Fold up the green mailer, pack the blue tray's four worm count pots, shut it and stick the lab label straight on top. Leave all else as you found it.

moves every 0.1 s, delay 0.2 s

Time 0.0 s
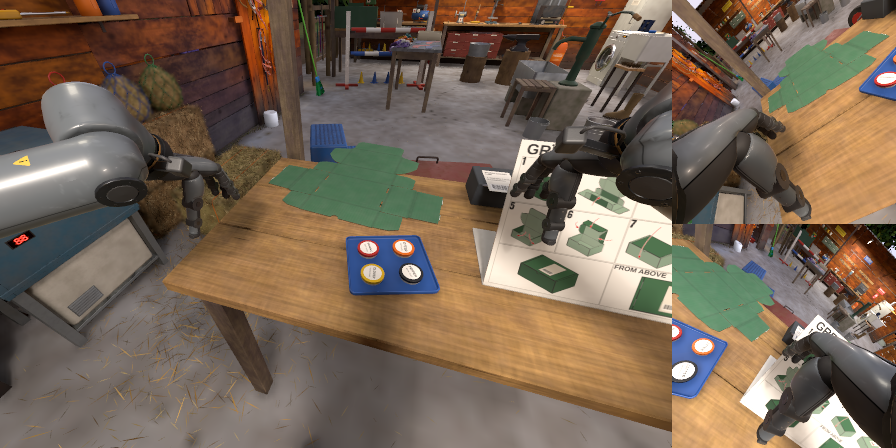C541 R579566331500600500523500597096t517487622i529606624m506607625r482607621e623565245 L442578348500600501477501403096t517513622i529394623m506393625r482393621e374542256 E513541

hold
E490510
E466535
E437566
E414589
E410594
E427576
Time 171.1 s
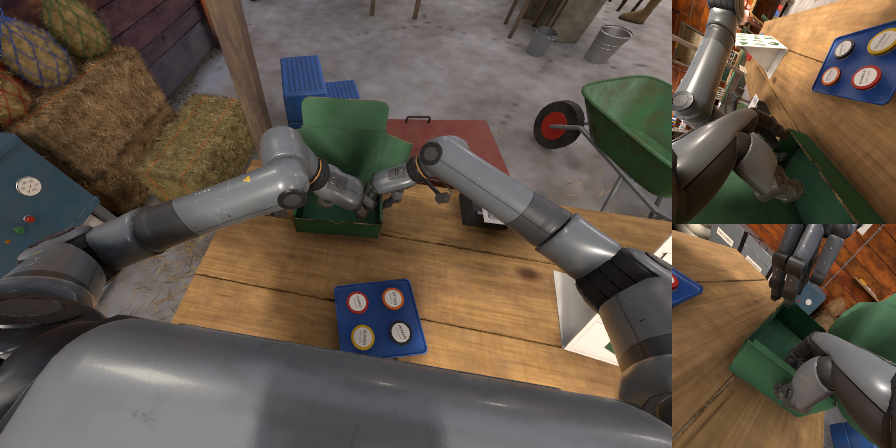C559 R529648352492600504401492509003t518537621i524557623m506557622r486543556e598589275 L504627336504594534403496523063t517493624i527413625m506414625r487459566e401594289 E509559

Lt500515497i501487498m500528460
Lt500509498
Lm500503489
Lm500501494
Lm500500495
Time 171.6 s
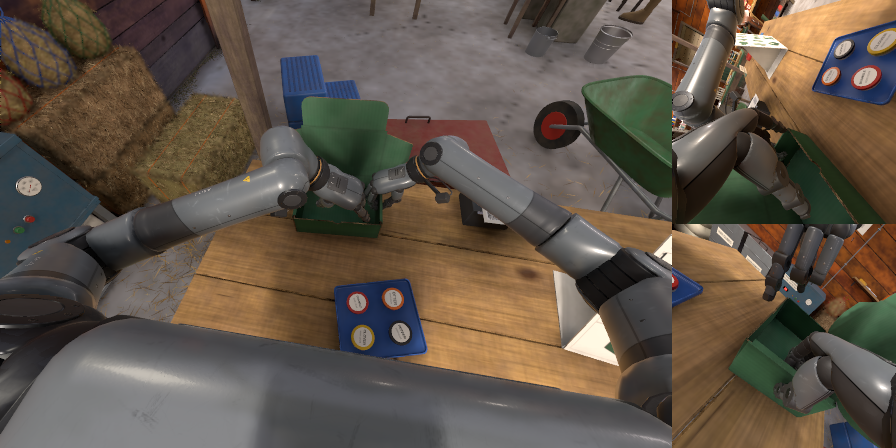C559 R529648352492600504401492509003t518537621i524557623m506557622r486543556e598589275 L503627336504594534403496523070t517512622i529395624m506456580r487459566e401594289 E509559

hold
L505503503t500498501i500503501
L514505503
L520506503t500496501i499505501
L522507502t500493502i499511503m500500499
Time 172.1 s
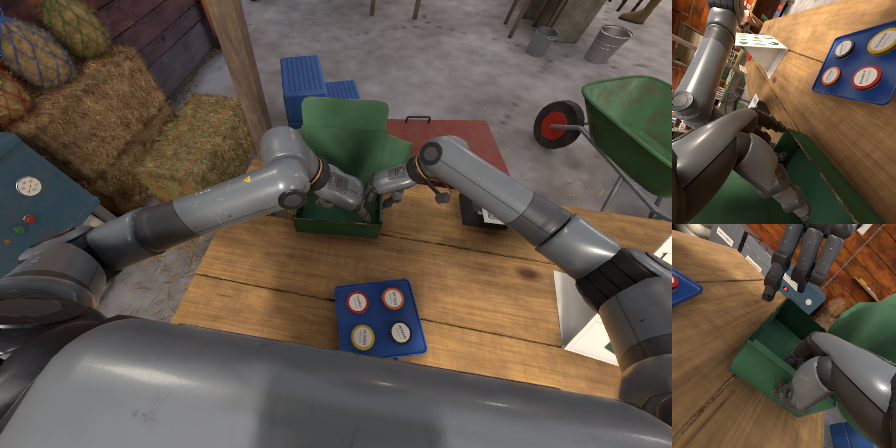C559 R529648352492600504401492509003t518537621i524557623m506557622r486543556e599589275 L505627336504594534403495523069t517512622i529396624m506456575r487459566e403595290 E509559

L522507502t500495501i500503500m500500501
L522506503t500492502i500505501m500500499
L520507503t500485502i499511501m500500497r500500498
L518509504t500498499i500501499m500500501r500501500
L515512505t500501499i500499499m500500501
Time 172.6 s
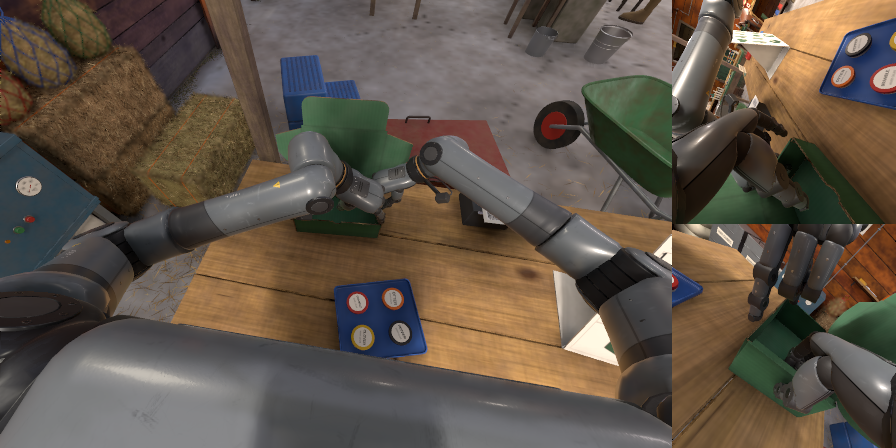C559 R529648352492600504401492509003t518537621i524557623m506557622r486543556e598589275 L516630335503594534403495523056t517503624i528404626m506456574r487459566e412599295 E509559

L511515506t500504498i501497498m500500502r500500501
L506517507t500494500i500507500m500500499
L503518509t500500499i500501500m500500501
L501518509t500498500i500502500m500500501
L501518508t500501500i500499500m500500501
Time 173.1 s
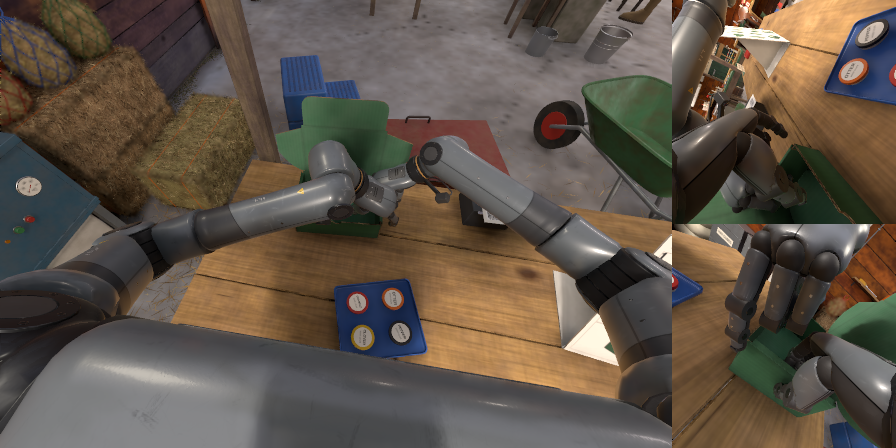C559 R529648352492600504401492509003t518537621i524557623m506557622r486543556e598589275 L522637337504594534403495523048t517497624i527410625m506456574r487460566e417601295 E509559

L501514506
hold
L500503504
hold
L500501503
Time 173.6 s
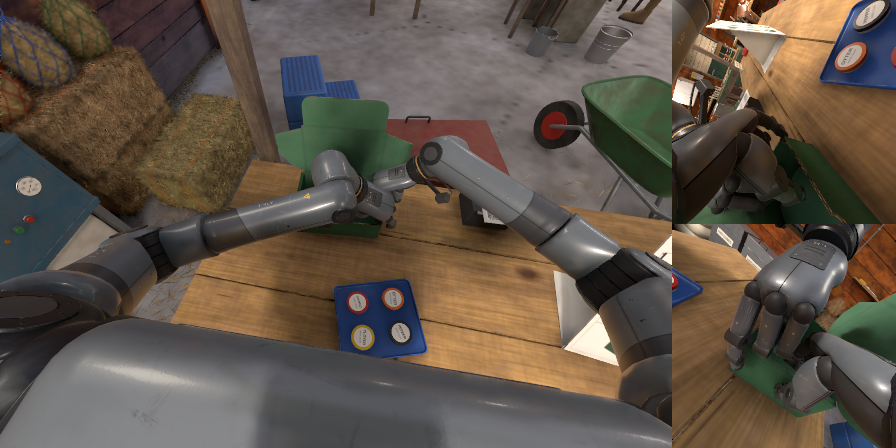C559 R529648352492600504401492509003t518537621i524557623m506557622r486543556e598589275 L523643339504594534403496523048t517498624i528410625m506456575r487460566e418602295 E509559

hold
hold
L500501502
hold
hold
hold
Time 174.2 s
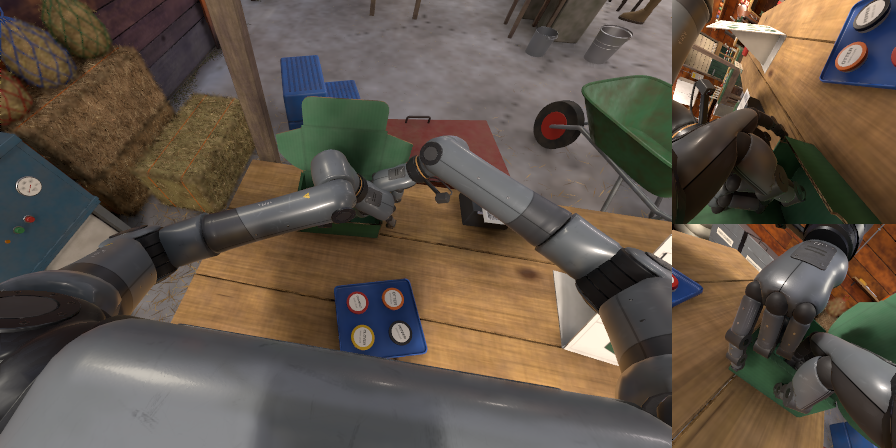C559 R529648352492600504401492509003t518537621i524557623m506557622r486543556e598589275 L523642339504594534403496523048t517498624i528410625m506456575r487460566e418602295 E509559

Rt502519492i499493497m500495497 L501508503499501499500
R501514499497501502500t502515494i500495498m500497498 L501513503499502497500
R501508499497501508500t501512496i500497499m500498499 L501515502499502496500
R502502499498501514500t501510497m500499500 L500513502499501496500
R502501500499501517500t501509497i500498499 L498514502498501497500
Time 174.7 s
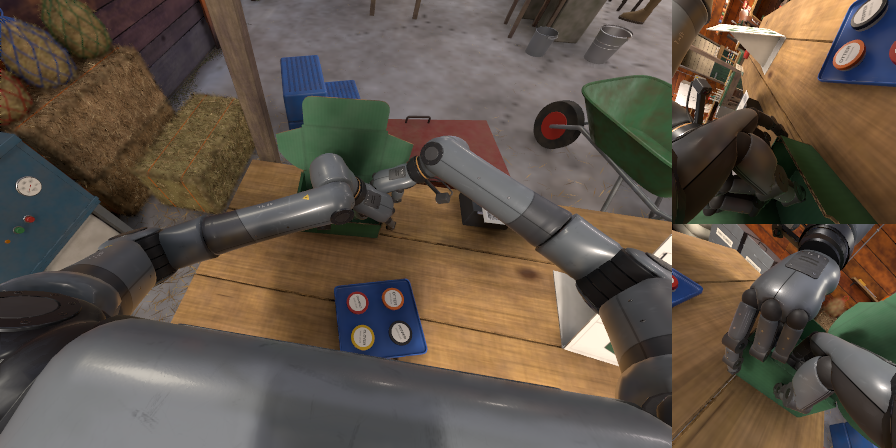C559 R530648352486599503402485510005t517536622i524557623m506558622r486544557e599590274 L524645339510594534403501525048t517498624i528410625m506457573r487460566e418603293 E509559

R502502500500501518500t502508498i500498500m500499500 L498514502
R502502500500501518500t502507498m500499499r500500499
R501502501500500516500t502506498i500498499
R500502501500500511500t502508498i500494498m500495498
Rt502507498 Lm500499505
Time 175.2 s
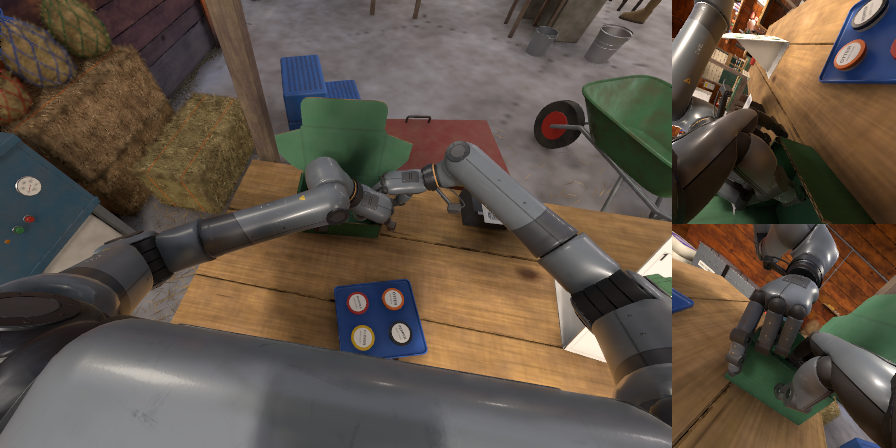C559 R530648352458591505410458510006t517537621i525560624m506560623r486543556e597596268 L524646339513594533404504526048t517498624i528410625m506457571r487460566e416603292 E509559

Rt502507499 Lm500499506
hold
Lm500499507
Rt503510497i499493498m500494497 L498512502499500501500
R499502501t504520493i499488496m500489495r500499501 L499513502498500500500m500498508
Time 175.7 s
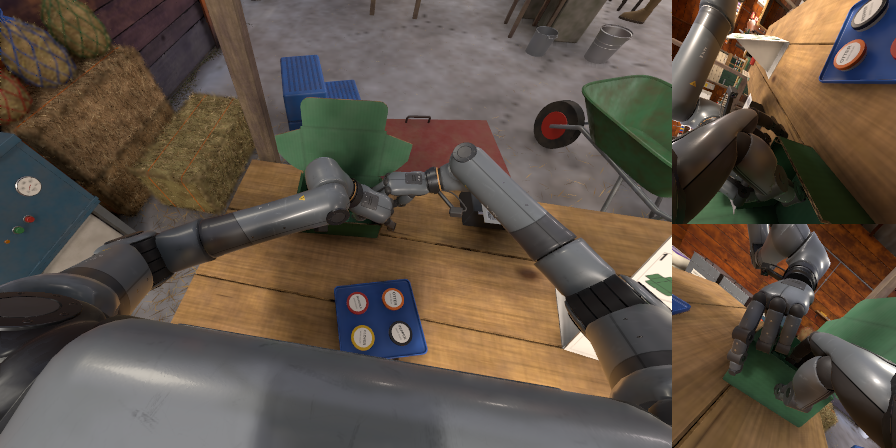C559 R530648352457590505411457510006t516537622i525559624m506560624r486543556e597597268 L524646339513594533404504526048t517498624i528410625m506457571r487460566e416603292 E509559

R499504501t505526488i499484494m500486493 L499515502498501499500m500498508
R498507501499499500500 L499516502498501498500m500498508
R498511501499499498500i499484493m500486492r500501500 L498517502498501498500m500497509
R497513501499500494500 L498518502498501499500m500497509
R496515501498500490500t504525488i499485494m500487494 L499518502497501500500m500497509
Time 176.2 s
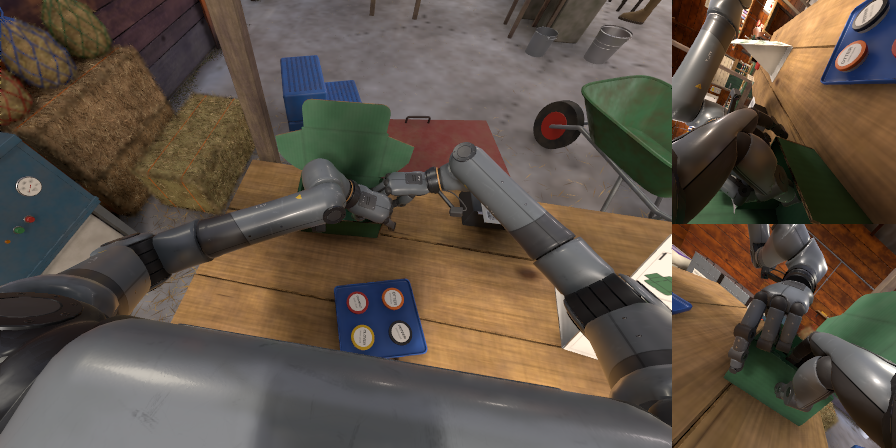C559 R530648352459591505409459510004t517539621i525559624m506560624r486543557e597597269 L524647340521592532405512528048t517498624i528410625m506457573r487460566e415603292 E509559

R495516501497500487500 Lm500497509
R495517501497500485500
R495517501496499484500e499490512 Lm500496509
R495517501495499484500
R496517501495500484500
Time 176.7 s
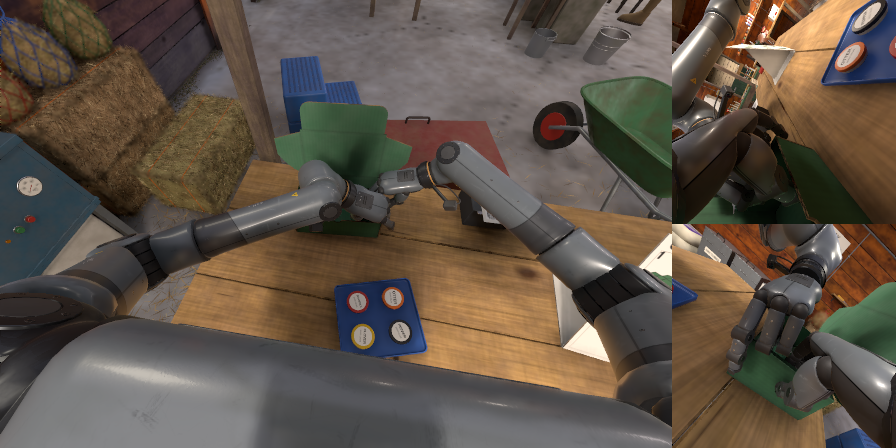C559 R530648353481598504402480510003t516539621i525559624m506559623r486543556e599592273 L524647340523592531405514529048t517498624i528410625m506457574r487460566e415603292 E509559

R496517501496500486500
R498516501497500491500
hold
hold
L501509502
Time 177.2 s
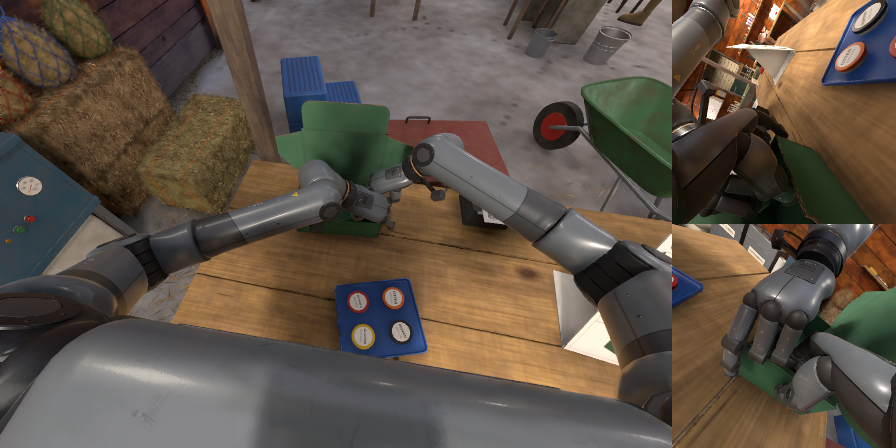C559 R530648353500600501401500511003t516537622i524556623m506557622r486543557e598588278 L525647340523592531405514529048t517498624i528410625m506457575r487460566e415603292 E509559

R500515501 L500499502
R500506501 L500486501m500497506
R501497500t503521492i499491497m500492497 L500472500m500498504
R501496500t501507498i500496499m500497499 L497462492499501502500m500501496
R500494500t500499500i500499499m500499499 L494461481498501502500m500502494
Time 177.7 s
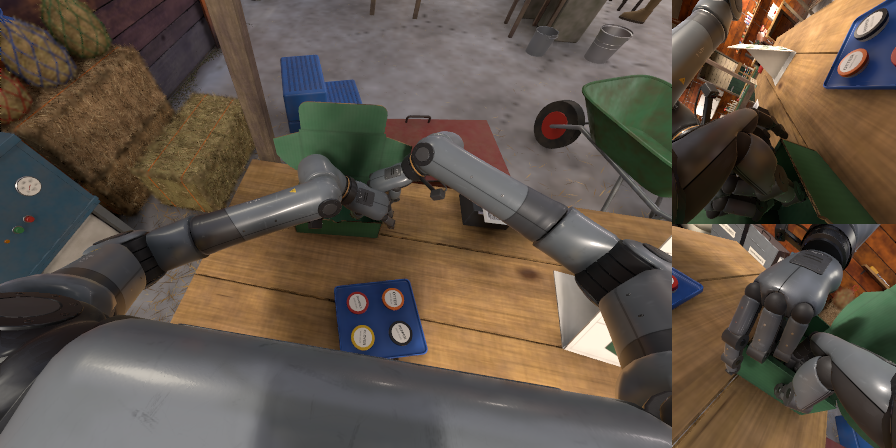C560 R529647351500600500401500511004t516537622i524557624m506558622r486543557e598587276 L523640338521593529405512528050t517498624i528410625m506454582r487460566e413601292 E509559

R499484497i500500499m500500499 L493476466495502504500m500502494
R500472494t500502499i500499499m500498499 L492493455492504506500m500502496
R504463493501500501500t500501500i500499500m500499500 L492503451491504507500m500501498e494503491
R509461491503500503500t500498500i500502500m500502500 L492506451491504507500
R519469490506502507500t500489500i501510500m500511500r500499503 L493506450491504507500
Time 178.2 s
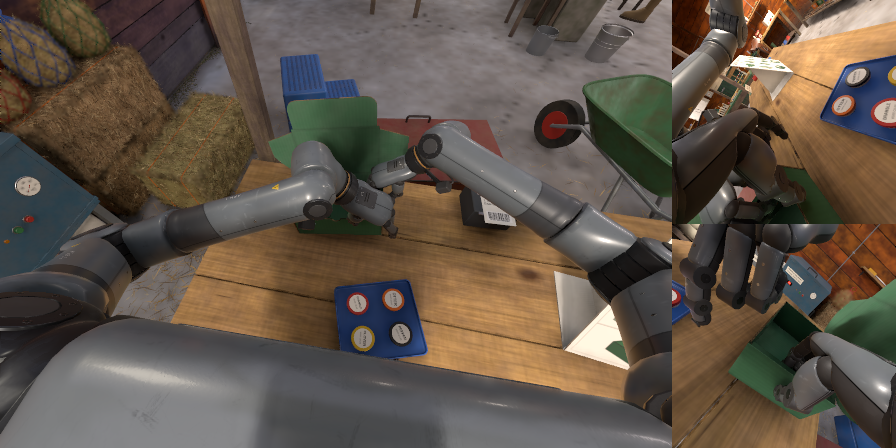C560 R530634349499600501401499511008t516535622i525559624m506559623r486543557e602584274 L519630316513598517406507532048t517498624i528410625m506456575r487460566e408598290 E509559

R527480491509503510500t501493500i501507500m500507500r500499504e527494466 L493506450491504507500
R530484494511503512500t501491501i501510501m500510501r500499505e525495464 L494506453491504507500
R529482499511503512500i500505501m500505501r500499505 L494505459492504506500
R526476508511503512500t500491501i501509501m500509501r500499504 L495504471494503504500
R522469518511503512500t500497500i500503500m500503501r500499504 L497502484
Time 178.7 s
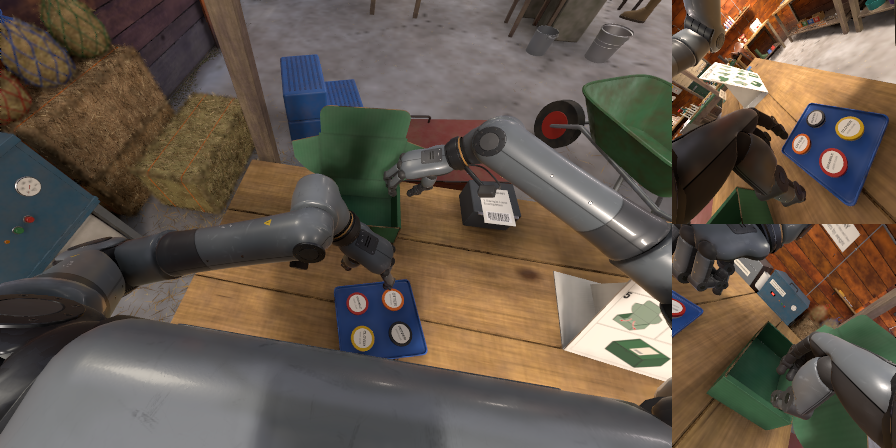C560 R542623346483597518403480514029t517524623i526570624m506570623r487542562e614580258 L514633293502600503408501538048t517498624i528410625m506456575r487460566e406600287 E509559

R517466526510503511500t500493500i501507500m500507501r500499503 L498501493498500501500
R514464531509503509500t500498500i500502500m500502500 L499501498499500501500
R511464532508503509500t500493500i501507500m500507500
R509467529507502508500t500497500i500502500m500502500
R507475521506502506500t500493500i501507500m500507500
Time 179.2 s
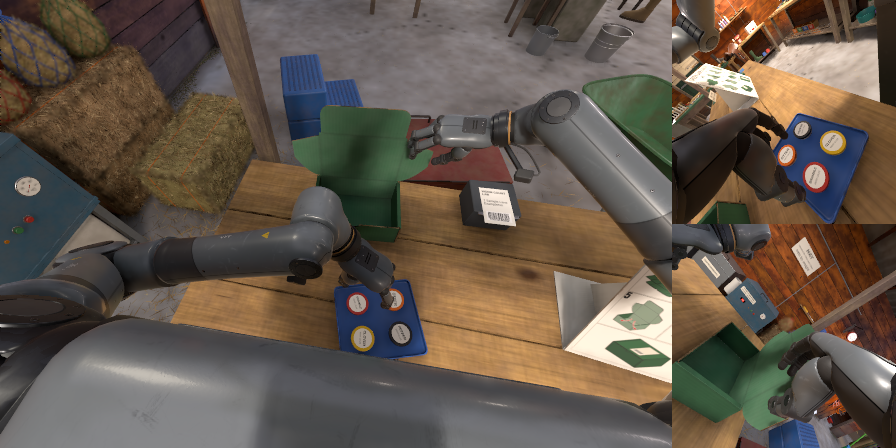C560 R551602362465585538411457513046t517516623i526578625m506579624r487540567e614580257 L514634288500600500408500539048t517498624i528410625m506456575r487460566e406601286 E509559

R505484513504502504500t500494500
R502493506502501502500
Ri500502500
hold
hold
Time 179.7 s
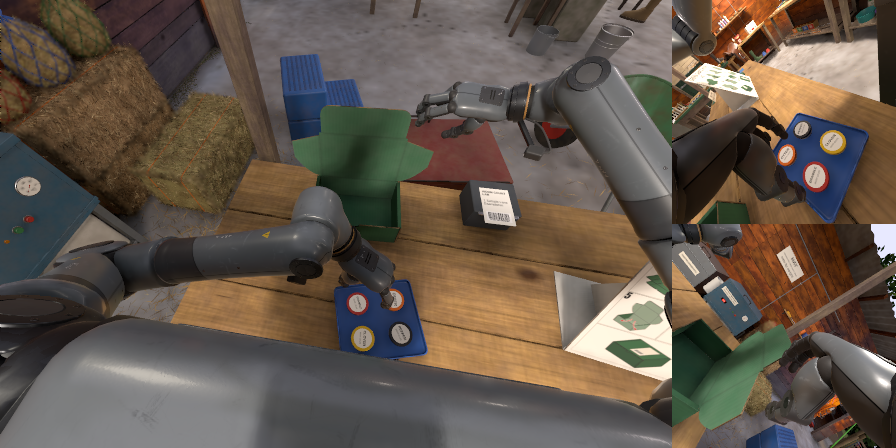C560 R553596367461582543413452512058t517509623i527584625m506584624r487540567e613581261 L514634288500600500408500539048t517498624i528410625m506456575r487460566e406601286 E509559

hold
hold
L501500499
L501499497
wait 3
Lt500501500i500499500m500500501
Lt500504500i501495500m500498513
Lt500509499i501489499m500483536
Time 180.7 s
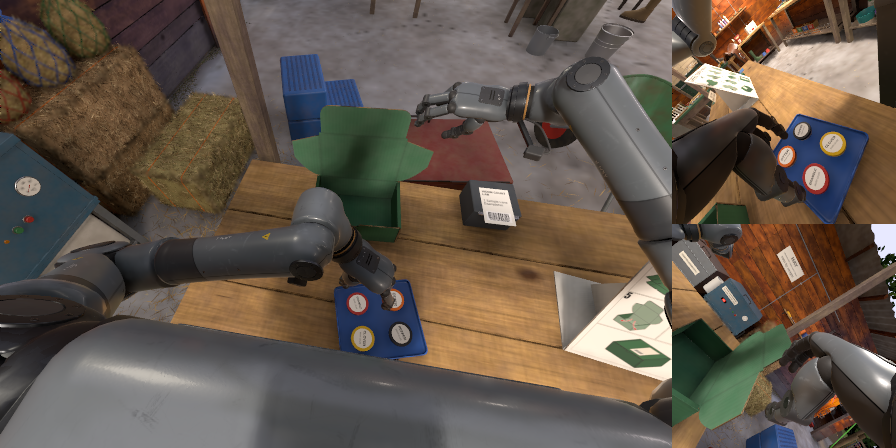C560 R553596367461582543413452512058t517509623i527584625m506584624r487540567e613581261 L514633288500600500408500539049t517498624i528410625m506456575r487460566e407601286 E509559

Lt500512499i501488499m500459546
Lt500511498i501493499m500446534
Li501494499m500453515
Lm500473502
Lm500488499
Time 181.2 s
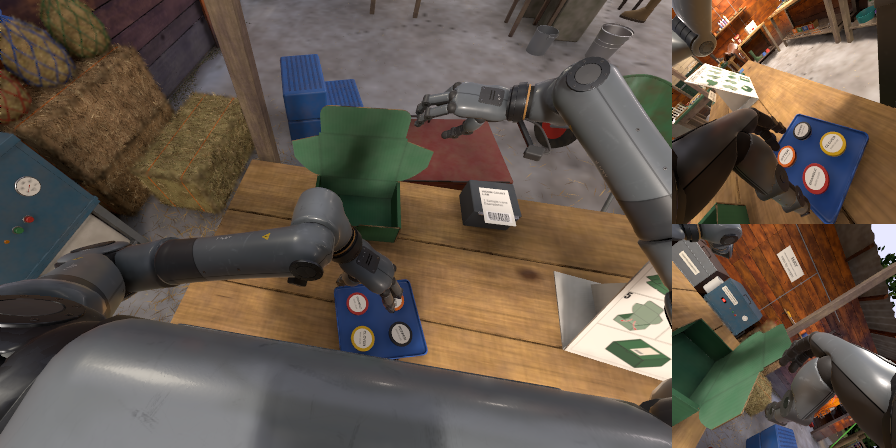C560 R553596367461582543413452512058t517509623i527584625m506584624r487540567e613581261 L514633288500600500408500539096t517512622i529396624m506400625r487460566e406601286 E509559

hold
hold
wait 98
L499503500t500498501i500503501m500503500
L498505500t500495502i499505502
L498506500m500505500
